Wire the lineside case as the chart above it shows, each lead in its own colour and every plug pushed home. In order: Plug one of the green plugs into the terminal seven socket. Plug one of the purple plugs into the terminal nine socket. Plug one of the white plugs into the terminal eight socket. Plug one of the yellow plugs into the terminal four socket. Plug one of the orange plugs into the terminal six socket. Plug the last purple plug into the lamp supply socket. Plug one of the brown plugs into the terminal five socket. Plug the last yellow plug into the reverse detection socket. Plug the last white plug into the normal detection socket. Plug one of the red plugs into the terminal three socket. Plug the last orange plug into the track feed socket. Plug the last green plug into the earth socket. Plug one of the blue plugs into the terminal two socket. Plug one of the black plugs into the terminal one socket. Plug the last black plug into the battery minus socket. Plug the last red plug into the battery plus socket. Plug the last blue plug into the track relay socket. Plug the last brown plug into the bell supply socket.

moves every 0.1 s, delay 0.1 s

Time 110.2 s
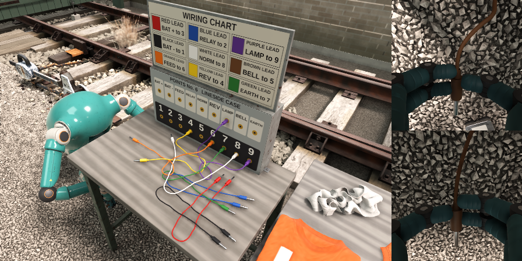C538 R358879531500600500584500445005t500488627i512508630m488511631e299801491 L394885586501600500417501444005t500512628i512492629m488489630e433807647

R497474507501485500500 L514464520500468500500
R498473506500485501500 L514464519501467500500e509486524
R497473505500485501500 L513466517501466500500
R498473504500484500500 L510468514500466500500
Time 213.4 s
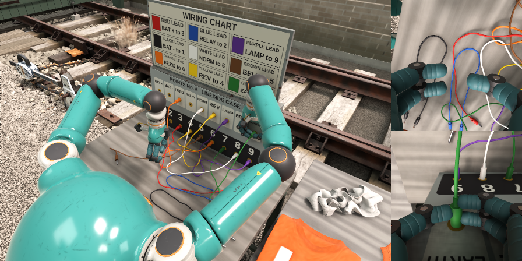C538 R554667452507599508419501559005t500488628i512508630m488511632e552625375 L467674434500600500531500595021t500520629i512482631m488481630e406626477

R500501500
R500501500
hold
hold
R500500500t500521485i500482488m500479486 L510500493
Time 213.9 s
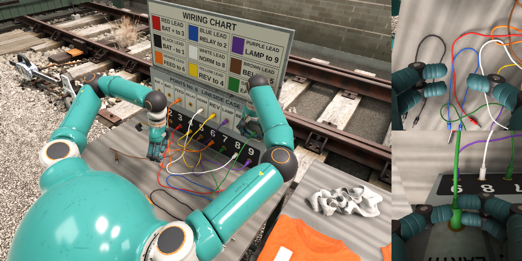C538 R554667452506599508419500559005t500488628i512508630m488511632e553625374 L468674435500600500531500595021t500520629i512482631m488481630e406626477

Rt500511493i500492494m500490492 L522501484
R500497499t500498500i500506499m500503497 L534502475500499500500
R499493496500500500500t500493502i500510500m500508499 L542504469
R499487488499501500500t500492502i500510501m500508499 L546506467500499500500e554496479
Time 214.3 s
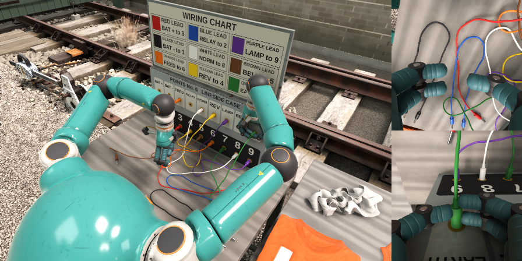C538 R554666452506599508419500559009t500486628i512511630m488513631e553624374 L479675427500600499530501595021t500520629i512482631m488481630e425626473

R501485478499502501500i500507501 L547508467
R506487463499503501500t500498500m500502500 L548509469500498499500
R511492451499503501500i500501500 L549512471
R514495446499503501500e522497451 L549515474500499499500
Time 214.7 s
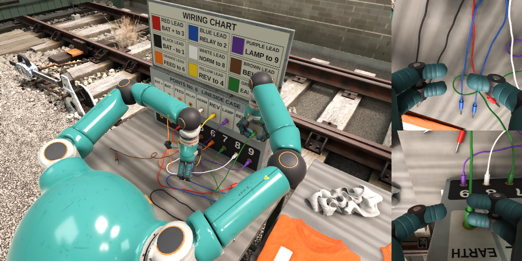C538 R555660439506600507421500562022t500480630i512519631m488519630e560622361 L500679413499600499528501596021t500520629i512482631m488481630e447626461

R515499446498503502500i500499500e518497449 L550518478500499499500
R516502446498503502500 L550522484500498499500
R517505446498503501500 L549526490
R518506447499502501500 L546532500500499499500
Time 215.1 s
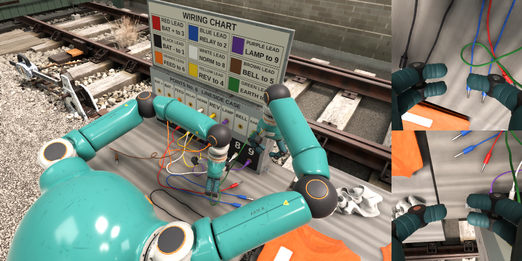C538 R561660418504600505424500565022t500480629i512519631m488519630e566622344 L520686404499600499526501597021t500520629i512482631m488481630e460630449

R518506448499502501500 L541534509499498499500
R518507448498503501500 L529530515
R517508448498503501500 L517522516
R518509448499502501500 L508512511
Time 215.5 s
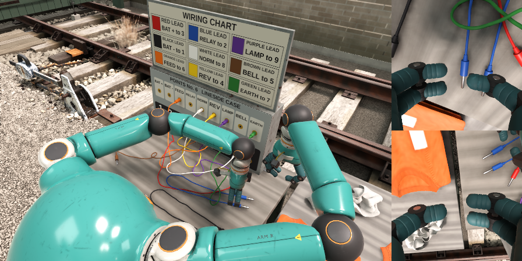C538 R569662395504600504427500568022t500480629i512518631m488519630e568624320 L537700406499600498524502597021t500520629i512482631m488481630e469640438

R518509447499503502500
R518510448498503502500
R518511451498503501500
R515509460498504501500 L500500501
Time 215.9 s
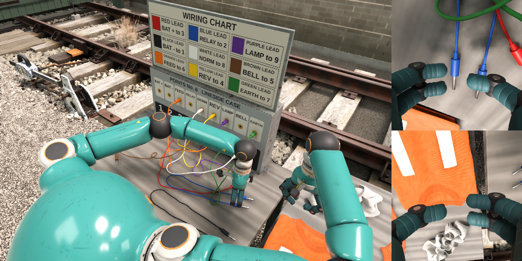C538 R578667368502600501430500571022t500480629i512518631m488519630e561624294 L539703409500600498524502597021t500520629i512482631m488481630e469642437

R511506471499504502500
R506503485
R502501496499501500500
hold
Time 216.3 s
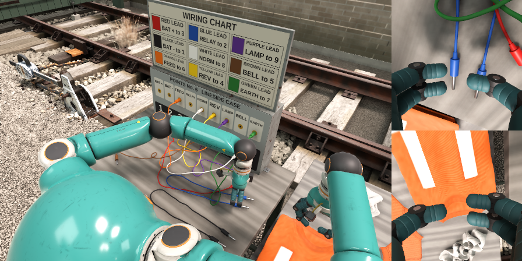C538 R582669358500600500433499574022t500480629i512518631m488519630e557623288 L539703409500600498524502597021t500520629i512482631m488481630e469642437

hold
hold
hold
L500500499
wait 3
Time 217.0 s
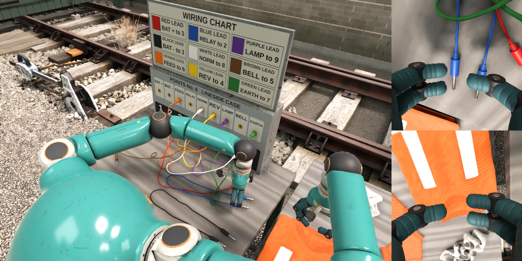C538 R582669358500600500433500575022t500480629i512518631m488519630e558623288 L539703409500600498524502597021t500520629i512482631m488481630e469642437

L499509497
L497519495
L497523496
L499521498
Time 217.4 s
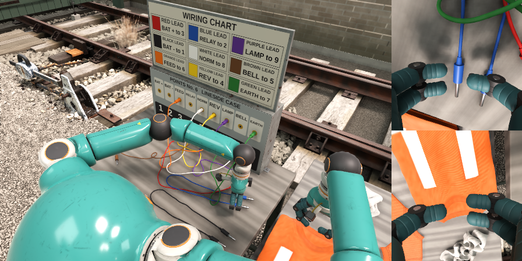C538 R582669358500600500433500575022t500480629i512518631m488519630e558623288 L538710408500600498524502597021t500520629i512482631m488481630e469645438

L499517499
L499513500t500496500i500504500m500504500
L500507500t500495500i500505500
Li500505500m500504500
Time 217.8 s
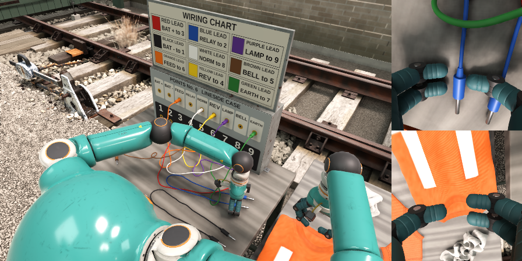C538 R582669358500600500433500575022t500480629i512518631m488519630e558623288 L538714407500600499524501597018t500518629i512483630m488483630e469648437

Lt500497501i500505501m500504501
Lt500498501i500504501m500504501
Lt500498501i500505501m500504501
Lt500502500i500505500m500499500
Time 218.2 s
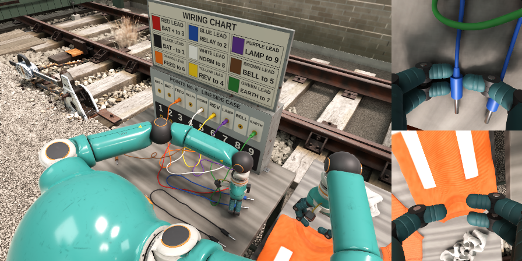C538 R582669358500600500433500575022t500480629i512518631m488519630e558623288 L538714407500600498524502597010t500515629i512489631m488487631e470648437

Lt500501500i500501500m500501500
Lt500491495i500507496m500508496
Lt500481488i500513491m500515491
Lt500476482i500518487m500520487
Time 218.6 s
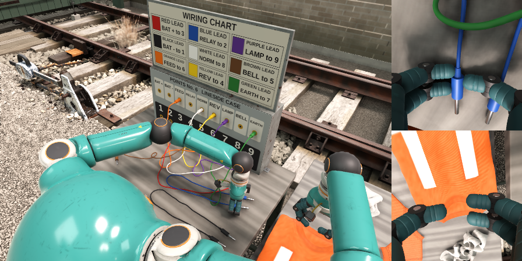C538 R582669358500600500433500575022t500480629i512518631m488519630e558623288 L538715407500600498524502597007t500514628i512491630m488488630e470648437

R500500500 L500500501i500519487m500520487
L499495500t500479484m500520488
L495487497501498500500t500479484
L488478493501495500500i500520488m500521488
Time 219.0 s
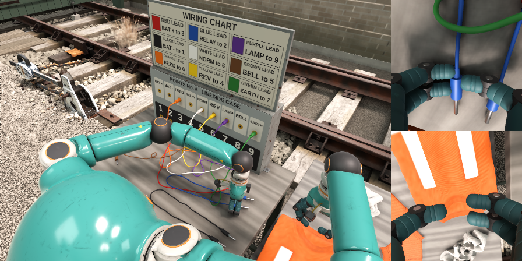C538 R582669358500600500433500575022t500480629i512518631m488519630e558623288 L537713407500600499524501597005t500512627i512491629m488488629e469648438

L475469494500491500500
L464464497500488500500
L456466505500487501500t500478483m500522486
L452472512500487501500
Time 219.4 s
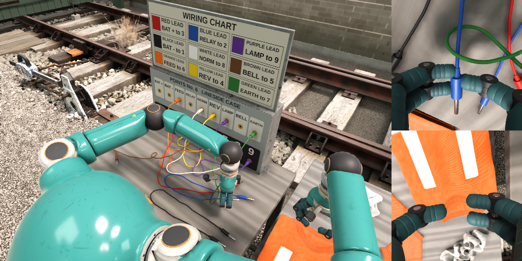C538 R582669358500600500433500575022t500480629i512518631m488519630e558623288 L525700405501600499509500600005t500512628i512491630m488489630e464639445

L451477517499488501500t500477483i500521486
L451481521499489501500
L451485525500489501500
L451488528500489501500
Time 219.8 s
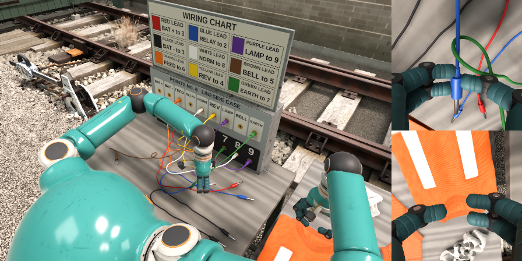C538 R582669358500600500433500575022t500480629i512518631m488519630e558623288 L504690413501600499491501600005t500512628i512491630m488489630e448631461

L451491530500490501500
L452492532500491501500
L454494534500491501500
L456496535500490501500
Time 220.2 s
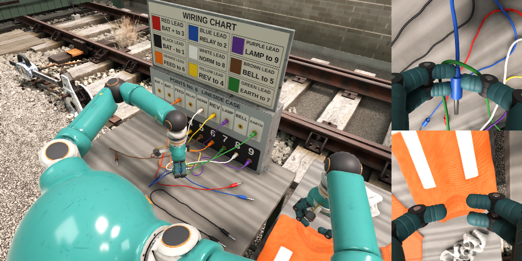C538 R582669358500600500433500575022t500480629i512518631m488519630e558623288 L482686427501600500476501597005t500512628i512492630m488489630e426628473

L457498536500491502500
L453502537499492503500
L448505537499492503500e437500501
L443508538500492504500e438500496
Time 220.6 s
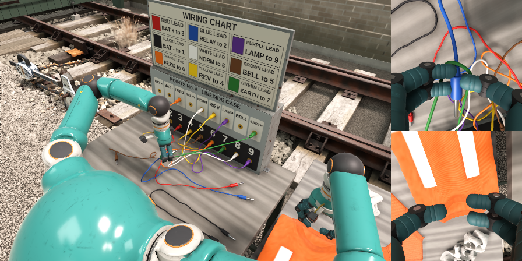C538 R584671358499600500434500575022t500480629i512518631m488519630e558623288 L469683447505600499459503591004t500511629i512491630m488488631e396628478

L497499492500502500500 B500500500
hold
hold
hold
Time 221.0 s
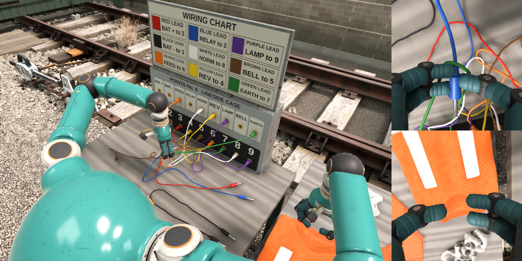C538 R583670357500600500434500575022t500480629i512518631m488519630e558623288 L471682446507600499459504591004t500510629i512490630m488488631e399627478

hold
L489504498
L490504498
L491504498
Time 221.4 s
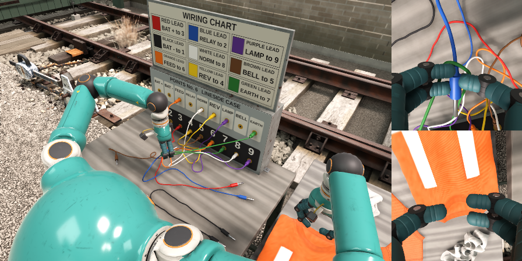C538 R583670357500600500434500575022t500480629i512518631m488519630e558623288 L472682446507600499460504591004t500510629i512490630m488488631e399628478

hold
L492503499
L493503499
L493503499
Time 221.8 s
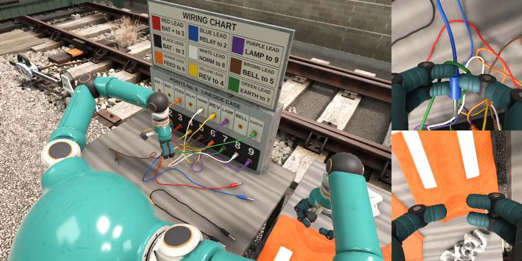C538 R583670358500600500433500575022t500480629i512518631m488519630e558623288 L472682446507600499460504591004t500510629i512491630m488488631e399628478

L493503499
L494503499
L495503499
L499498497501503502500
L506491494501505503500
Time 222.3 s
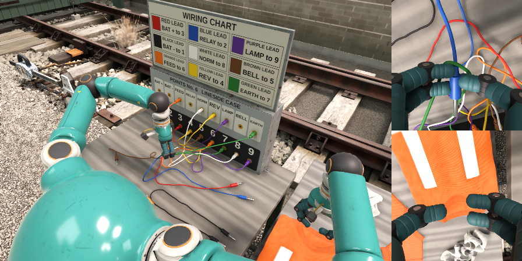C538 R583670358500600500433500575022t500480629i512518631m488519630e558623288 L473682446506600499460503592004t500510629i512491630m488488631e401627478

L515484490500510504500
L522478488501514505500t500478481i500522485m500524485
L524476489501518503500
L521477490500521502500
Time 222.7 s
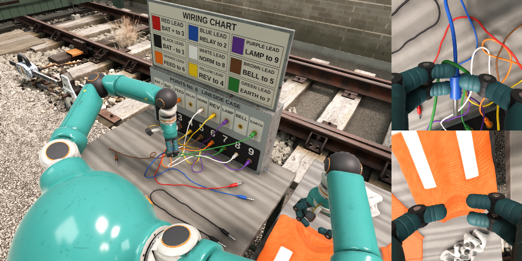C538 R582669358500600500433500575022t500480629i512518631m488519630e558623288 L478675442501600500472500596004t500511629i512491630m488488631e411625476

L516478490500525501500
L512479491500531500500
L510480492500537500500
L508482492499541500500e510488493
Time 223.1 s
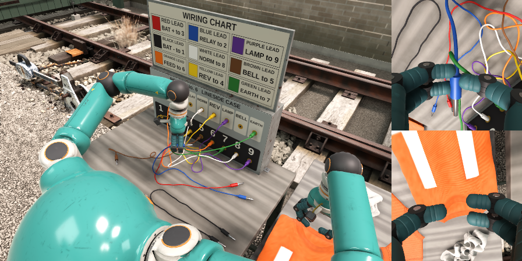C538 R583669358500600500434500575022t500480629i512518631m488519630e558623288 L485665438499600500511500599004t500511629i512491630m488488631e421622473

L505485494499544500500e504487493
L503488496499544500500e502489495
L500494497499543500500e500495498
L498495499499541500500e498498500
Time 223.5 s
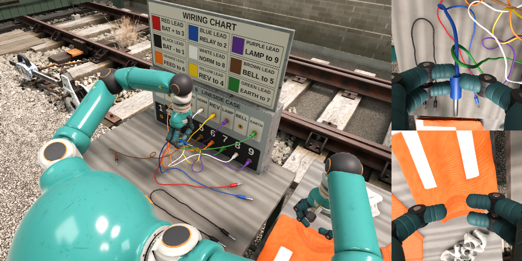C538 R583670357500600500434500575022t500480629i512518631m488519630e558623288 L488659435498600500569501573004t500511629i512491630m488488631e425617470

L495498501499540500500e495496500
L493498502499540500500e492496501
L491498502499540500500e493504504
L489498503499540500500e489499503
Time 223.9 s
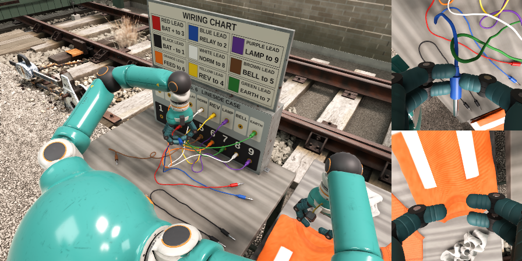C538 R583669357500600500433500575022t500480629i512518631m488519630e558623288 L486657435499600500598501519004t500511629i512491630m488488631e423615470

L484502506499540500500e483500505
L478506508499538500500e477505508
L477509510499532500500e478511509
L480507510500523500500
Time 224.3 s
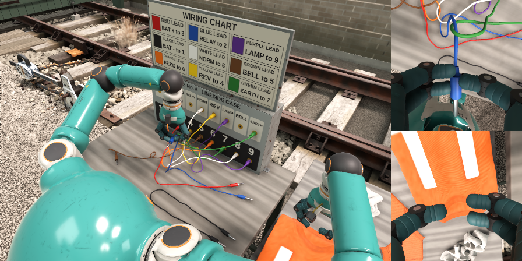C538 R583670357500600500434500575022t500480629i512518631m488519630e558623288 L479658438499600500592501460004t500511629i512491630m488488631e415617473

L488505506500513500500
L496502502500505500500
hold
L500500500500500501500
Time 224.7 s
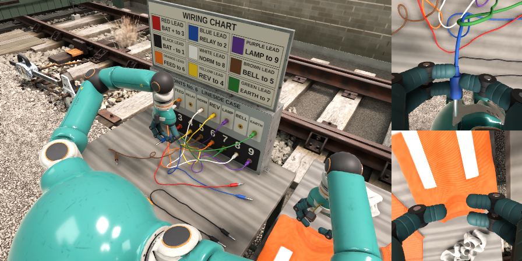C538 R583669357500600500434500575022t500480629i512518631m488519630e558624288 L473660440499600500580501440004t500511629i512491630m488488631e410620475

hold
hold
L496501503
L490501506
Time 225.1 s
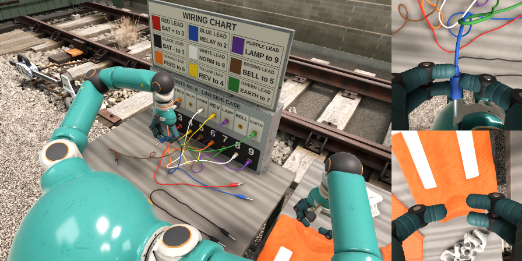C538 R583669357500600500434500575022t500480629i512518631m488519630e558624288 L473660440498600500580502440004t500511629i512491630m488488631e410620475

L484501509500499499500
L481502511
L480502513500498500500
L480502514499497500500
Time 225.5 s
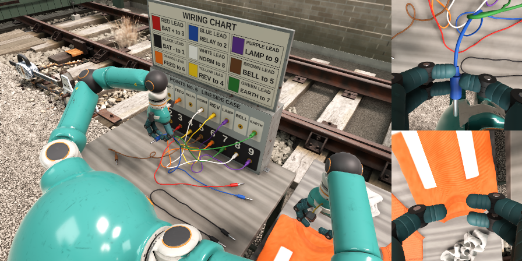C538 R583669358500600500433500575022t500480629i512518631m488519630e558624288 L467661444499600500581501441004t500511629i512491630m488488631e402621476

L481502514500497500500
L481503514500497500500
L481502515500495501500
L481502515500493501500
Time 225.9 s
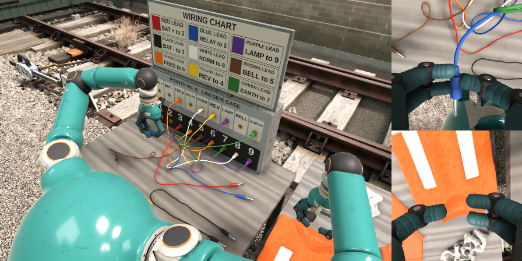C538 R583669357500600500434500575022t500480629i512518631m488519630e558624288 L457662451500600500584500445004t500511629i512491630m488488631e388623476

L481503515500492500500e474499495
L482503514500491500500
L486502512500492500500
L490501509500494500500
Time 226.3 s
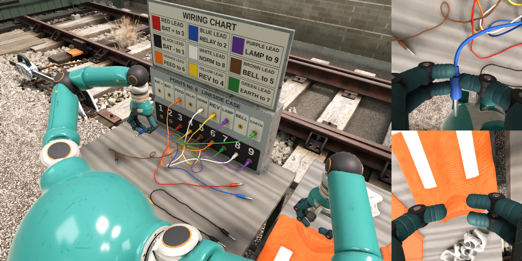C538 R583669357500600500434500575022t500480629i512518631m488519630e558623288 L449663458499600500590501456004t500511629i512491630m488488631e378623474

L495500505501496500500
hold
hold
hold
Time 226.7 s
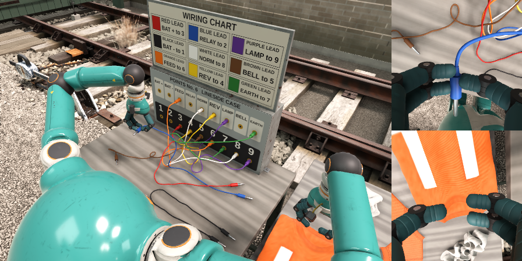C538 R583669357500600500434500575022t500480629i512518631m488519630e558623288 L447664460499600500592501461004t500511629i512491630m488488631e376623473

L498491505493492502500
L495483510486481504500
L492480514482471504500
L490482516482463502500
